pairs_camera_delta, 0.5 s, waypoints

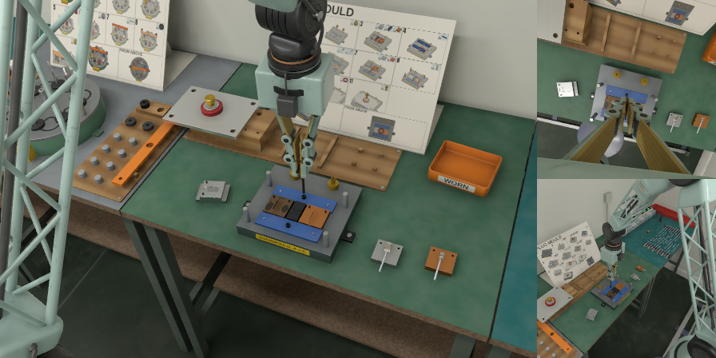R 65 -29 1073, 9 70 71, 94 18 -29, 3. Base. Camera 1672, -9 -69 -72

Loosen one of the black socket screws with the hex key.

position x=+1 y=+10 z=+11 rotation rx=+0.5 ry=+2.1 rz=+1.7 grip=-3 | base forward=+0 left=+0 turn_left=+0.0
